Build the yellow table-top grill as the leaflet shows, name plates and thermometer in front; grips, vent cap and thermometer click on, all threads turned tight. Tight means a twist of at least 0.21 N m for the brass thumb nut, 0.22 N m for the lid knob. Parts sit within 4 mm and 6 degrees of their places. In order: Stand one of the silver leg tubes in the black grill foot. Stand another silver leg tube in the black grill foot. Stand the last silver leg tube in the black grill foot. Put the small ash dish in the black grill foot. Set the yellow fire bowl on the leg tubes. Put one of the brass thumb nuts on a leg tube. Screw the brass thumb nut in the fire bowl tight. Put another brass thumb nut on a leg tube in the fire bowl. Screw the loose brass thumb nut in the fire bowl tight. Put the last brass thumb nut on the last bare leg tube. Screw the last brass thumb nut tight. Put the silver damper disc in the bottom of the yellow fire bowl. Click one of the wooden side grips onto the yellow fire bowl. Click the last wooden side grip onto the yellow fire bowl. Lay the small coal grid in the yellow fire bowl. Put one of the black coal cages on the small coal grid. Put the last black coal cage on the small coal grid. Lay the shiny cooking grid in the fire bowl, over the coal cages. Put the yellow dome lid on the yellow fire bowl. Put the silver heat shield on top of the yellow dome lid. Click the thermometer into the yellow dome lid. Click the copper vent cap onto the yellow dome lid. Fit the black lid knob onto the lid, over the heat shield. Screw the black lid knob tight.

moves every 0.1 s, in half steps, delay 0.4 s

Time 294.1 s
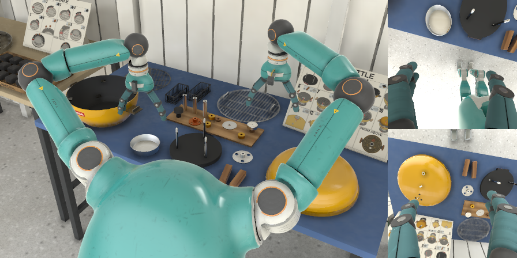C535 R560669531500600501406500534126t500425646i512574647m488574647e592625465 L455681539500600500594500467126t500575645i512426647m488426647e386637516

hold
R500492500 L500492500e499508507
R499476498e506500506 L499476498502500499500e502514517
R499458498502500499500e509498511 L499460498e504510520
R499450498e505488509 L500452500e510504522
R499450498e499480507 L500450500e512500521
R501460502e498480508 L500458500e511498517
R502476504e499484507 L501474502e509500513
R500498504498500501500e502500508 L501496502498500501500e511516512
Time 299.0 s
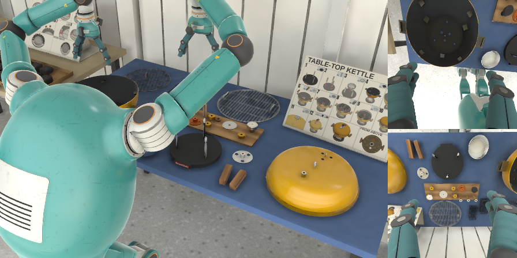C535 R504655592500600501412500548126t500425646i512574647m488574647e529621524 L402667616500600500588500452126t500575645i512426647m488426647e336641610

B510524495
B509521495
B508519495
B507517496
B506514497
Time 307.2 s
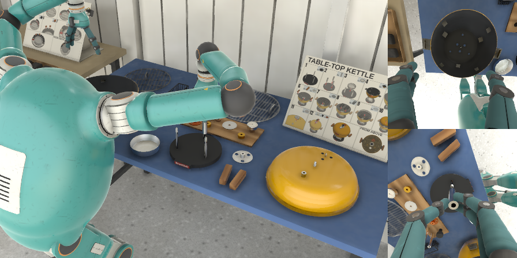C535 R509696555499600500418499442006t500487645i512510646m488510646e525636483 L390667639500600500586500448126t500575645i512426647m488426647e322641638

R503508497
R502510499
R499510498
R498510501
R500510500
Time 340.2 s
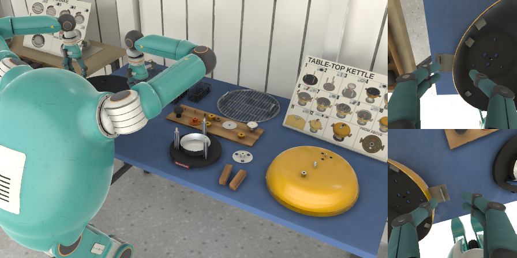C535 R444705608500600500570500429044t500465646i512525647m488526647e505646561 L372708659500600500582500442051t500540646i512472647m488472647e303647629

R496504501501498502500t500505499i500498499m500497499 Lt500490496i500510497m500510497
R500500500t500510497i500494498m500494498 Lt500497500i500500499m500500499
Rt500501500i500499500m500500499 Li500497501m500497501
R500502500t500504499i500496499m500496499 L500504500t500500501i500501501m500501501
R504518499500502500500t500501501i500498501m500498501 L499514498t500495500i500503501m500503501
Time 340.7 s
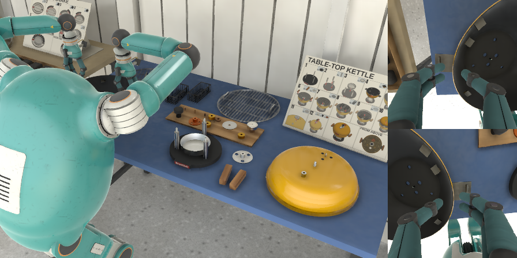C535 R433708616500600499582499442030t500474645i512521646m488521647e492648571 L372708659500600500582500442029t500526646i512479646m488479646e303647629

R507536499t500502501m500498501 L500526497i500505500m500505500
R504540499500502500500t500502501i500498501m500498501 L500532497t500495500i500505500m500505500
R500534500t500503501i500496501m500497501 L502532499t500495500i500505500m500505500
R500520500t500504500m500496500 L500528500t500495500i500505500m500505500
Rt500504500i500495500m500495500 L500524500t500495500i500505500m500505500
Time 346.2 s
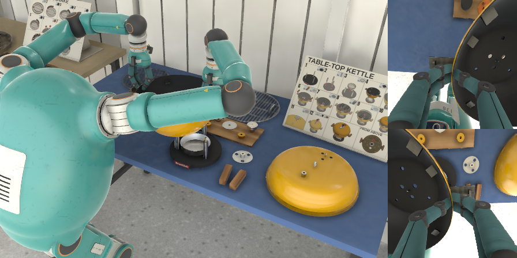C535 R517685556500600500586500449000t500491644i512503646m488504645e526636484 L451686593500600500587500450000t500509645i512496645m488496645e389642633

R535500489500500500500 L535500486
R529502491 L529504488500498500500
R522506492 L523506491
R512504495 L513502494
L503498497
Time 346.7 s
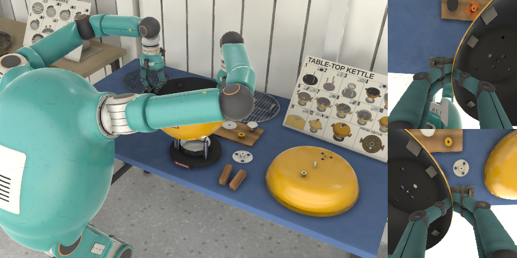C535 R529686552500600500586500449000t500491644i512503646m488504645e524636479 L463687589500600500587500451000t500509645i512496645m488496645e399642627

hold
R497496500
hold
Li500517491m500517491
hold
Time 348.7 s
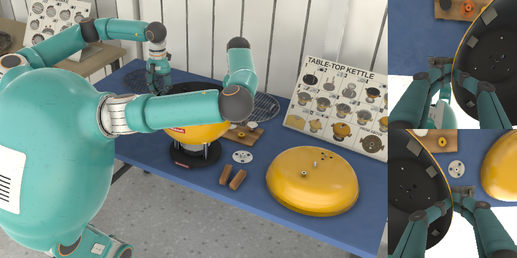C535 R533690550501600500586499449000t500491644i512504646m488505646e523636477 L467691588500600500587500451000t500508644i512495645m488496645e403644623

R497508500 L500508497t500479488i500517490m500517490
R498508501 L500508497
R500506500 L502506499
hold
hold
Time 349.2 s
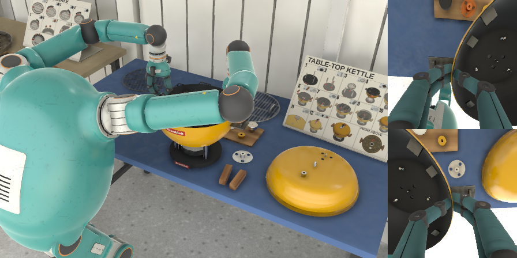C535 R533692551501600500586499450000t500491644i512504646m488505646e523636477 L467693588500600500587500451000t500508644i512495645m488496645e403646624

R498502501t500512495i500491496m500491496 Lt500489495i500509496m500509496
Rt500500501i500499500m500499500 Lt500500501i500501500m500501500
Rt500498500i500501500m500501500 Lt500502500i500499500m500499500
Rt500497500i500502500m500502500 Lt500503500i500498500m500498500
Rt500496499i500503499m500503499 Lt500503499i500497499m500497499
R500498500t500494500i500509500m500507500 L500498500t500505500i500494500m500493500
R500482500t500496501i500509500m500508500 L499482498i500493501m500492501
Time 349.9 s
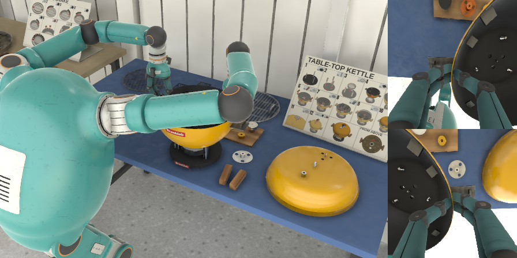C535 R533693551501600500586499449000t500490645i512505647m488506646e524636477 L467694587500600500587500451000t500509645i512494646m488494646e403646624

R502466499m500506501 L497466500t500503501m500494501
R500464497 L498462501
R499470498i500501500 L501466502t500501500
R500482500 L500480500t500501500i500499500
R501494502 L500494500
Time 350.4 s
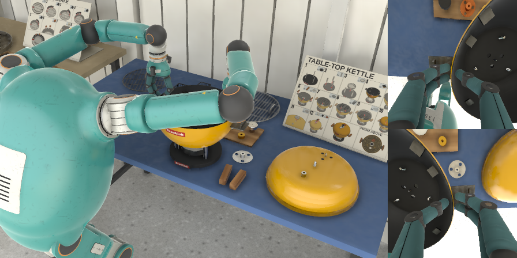C535 R533691551501600500586499449013t500484645i512514646m488514646e524636477 L467692587500600500587499451011t500515645i512487646m488487646e403646624

Rt500499500
hold
hold
hold
hold
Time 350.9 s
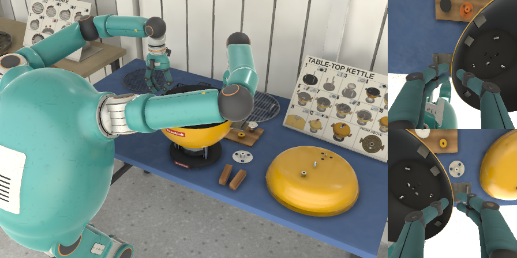C535 R533686551501600500586499449015t500484645i512516646m488515647e523636477 L467686587500600500587500451014t500516645i512485646m488485646e403642623

R502502499
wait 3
R508494522498504501500t500492500i500509500m500509500
R516490547495510504500t500483500i500517500m500517500e519506560
R527488574494514505500t500483500i500517500m500517500
R534488595493518504500
R536494604491520505500
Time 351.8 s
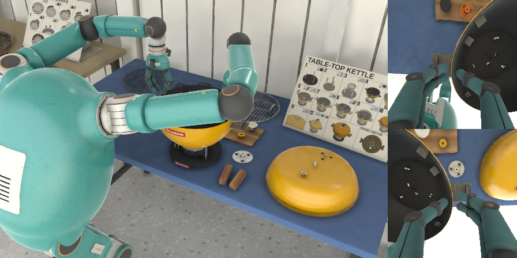C535 R533686550501600500586499449015t500483645i512516646m488515647e523636477 L467687587500600500587500451014t500516645i512485646m488485646e403642623

R539500604491520505500
R534524592494518505500m500501500
R525552573495514504500
R518584545497508500500
R511604522499504498500
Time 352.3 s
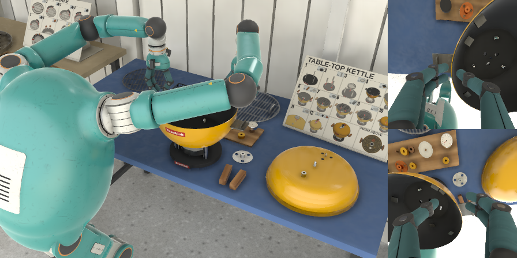C535 R539684568496600495579500439051t500465646i512533646m488533647e529640503 L467687587500600500587500451014t500516645i512485646m488485646e403642623

R506612510500504500500e503538503
R504610507
R502602506
R500594503
R500572500
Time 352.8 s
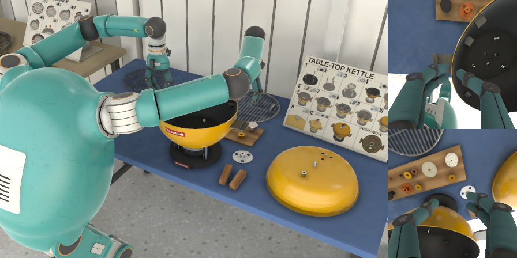C535 R547700588491599490571500429053t500464645i512534646m488534647e528649523 L467687587500600500587500451014t500516645i512485646m488485646e403642623

R500546500
R500522500
hold
R500500500
hold
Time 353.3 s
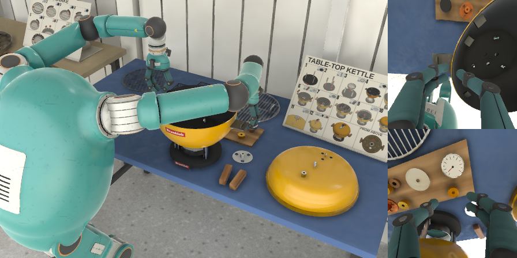C535 R547726589490599490570500429053t500464645i512534646m488534647e528659525 L467687587500600500587500451014t500516645i512485646m488485646e403642623

R502502499t500504500i500496500m500496500
R499518496t500505500i500495500m500495500
R497534490t500505500i500495500m500495500
R495540491t500505500i500495500m500495500
R498534494t500505500i500495500m500494500
R499520498t500505500i500495500m500495500
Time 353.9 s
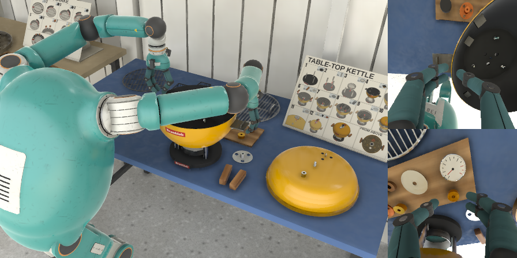C535 R547730589491599490570500429049t500466646i512533646m488532647e528660525 L467687587500600500587500451014t500516645i512485646m488485646e403642623

Rt500505500i500495500m500495500
Rt500505500i500495500m500494500
Rt500505500i500495500m500494500
Rt500505500i500495500m500494500
R500500500t500505500i500495500m500494500
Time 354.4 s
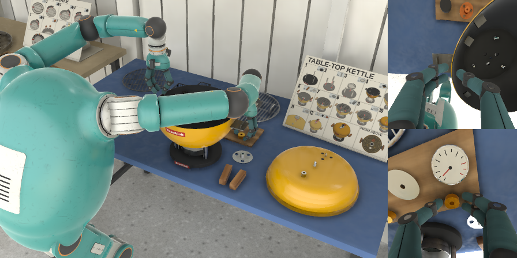C535 R546738587490599490570500429034t500474646i512525646m488525647e528664524 L467687587500600500587500451014t500516645i512485646m488485646e403642623

Rt500501500i500495500m500499500
Rt500502499i500499500m500498499
Rt500507498i500497499m500494498
Rt500512496i500494498m500491497
Rt500511496
Ri500493497m500491497
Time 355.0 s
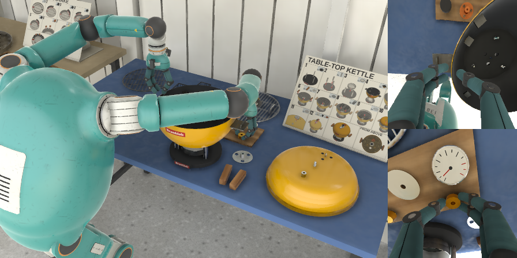C535 R546738587491599490570500429022t500479646i512519647m488518647e528664524 L467687587500600500587500451014t500516645i512485646m488485646e403642623

Ri500492497
hold
Rt500510497m500490497
hold
R500498500t500511496i500492497
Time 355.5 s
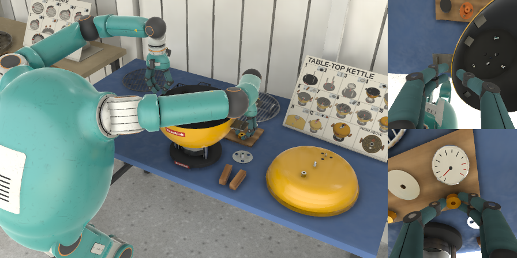C535 R546738587491599490570500429020t500481645i512518647m488518647e528664524 L467687587500600500587500451014t500516645i512485646m488485646e403642623

R501482502
R504460502t500512496
R508436503i500491498
R511418504i500491497m500490496
R507400505t500513495i500490497m500489496
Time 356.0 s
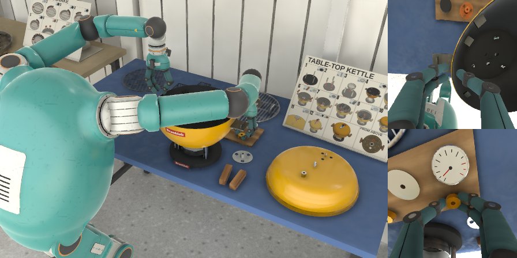C535 R546738587490599490570500429020t500481646i512518646m488517647e528664524 L467687587500600500587500451014t500516645i512485646m488485646e403642623

R501390502
R500384500
R499384498498498501500
R495386494498492501500
R486392486500480500500
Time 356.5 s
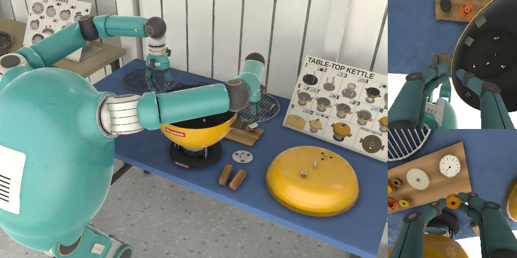C535 R548719588491599490570500429019t500481645i512518646m488517647e528656524 L467687587500600500587500451014t500516645i512485646m488485646e403642623

R466416466500452500500e501456465
R446446446500426500500e505462441
R434474432500410500500e506470424
R428496428500400500500e505482417
R425516427498398501500e503494421
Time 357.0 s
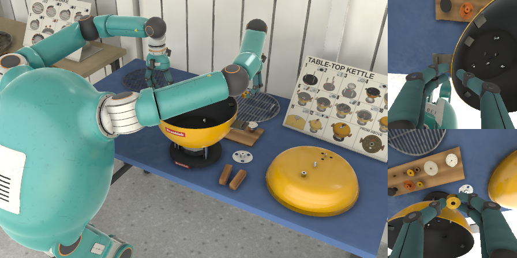C535 R547688587491599490575500434019t500481645i512518646m488517647e527644524 L467687588500600500587500451014t500516645i512485646m488485646e403642623

R426532429498400501500e501500421
R434556435500410503500e497504426
R442576442500420503500e495506433
R450586448500430503500
R458580457500442503500
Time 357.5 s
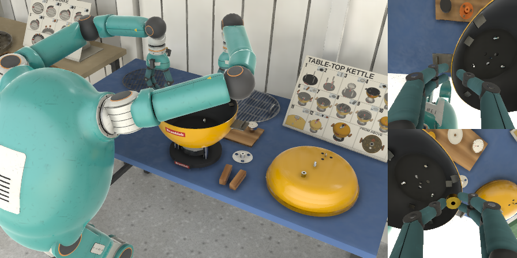C535 R529682569503599487599498512019t500481645i512518646m488517647e528637504 L467686587500600500587499451014t500516645i512485646m488485646e403642623

R470562471500460503500
R480540483501476502500
R491520492500488500500
hold
hold
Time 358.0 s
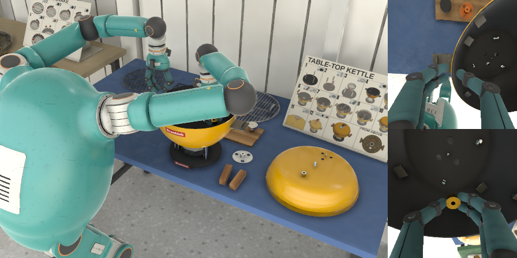C535 R514701554511599492566499575019t500481645i512518646m488517647e527638487 L467686587500600500587500451014t500516645i512485646m488485646e403642623

R500500500
hold
R498504501
R495506504
R493508504
R493508504
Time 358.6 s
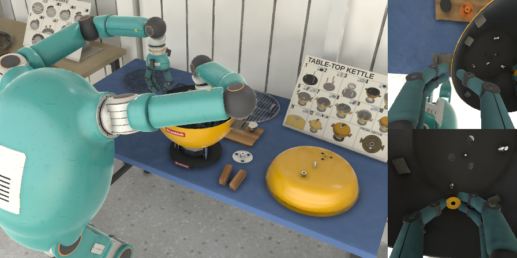C535 R512706552512599493557499582019t500481645i512518646m488517647e527639485 L467687587500600500587500451014t500516645i512485646m488485646e403642623

R494508502503500500500
R494508502
R494508502
R495508504
R495508504
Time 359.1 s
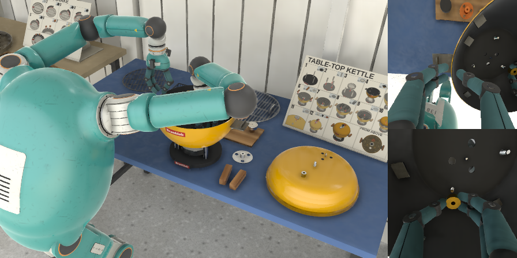C535 R510708553512599493557499582019t500481645i512518646m488517647e527640487 L467687587500600500587500451014t500516645i512485646m488485646e403642623

R497508503
R498510501
R500510500
R500510500
R500510500
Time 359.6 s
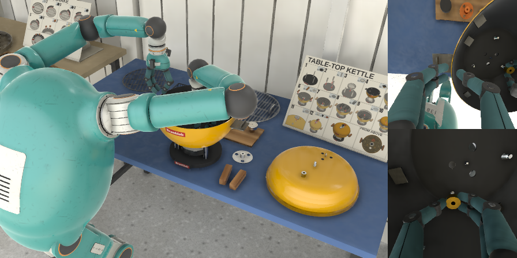C535 R509711554512599494557498582019t500481645i512518646m488517647e528641488 L467687587500600500587500451014t500516645i512485646m488485646e403642623

R500512500
R500512500
R500512500
R502510499
R502498499
